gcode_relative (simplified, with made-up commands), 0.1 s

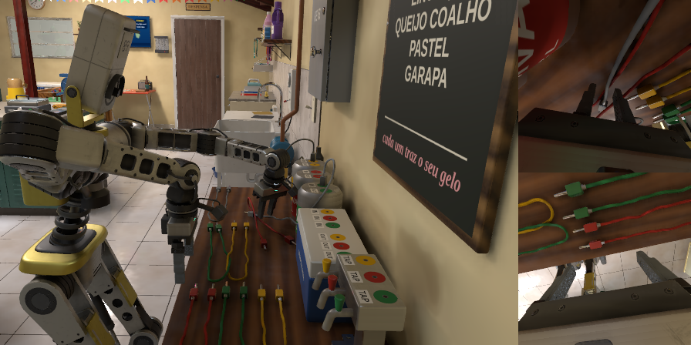R 344 -291 102, 0 0 -100, 0 -100 0, 110. L 539 171 36, -16 21 -96, -79 -61 0, 32. Base. Camera 489 -1087 553, 2 96 -28, 100 -1 2

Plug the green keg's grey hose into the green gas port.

T2 G91 G1 X-4.5 Y3.6 Z-1.3
